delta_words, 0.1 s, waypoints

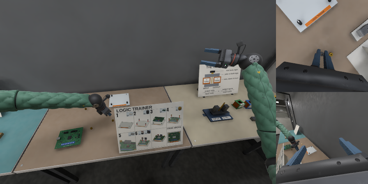R 397 289 632, -87 7 49, 47 -23 85, 110. L -226 712 529, 22 95 22, 73 -1 -69, 12. Base. Camera 766, 0 67 74, 100 0 0

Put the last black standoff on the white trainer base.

R right 0 tipaway 0 L right 38 up 6 away 100 tipaway 2 ccw 14 close 12 B500500500
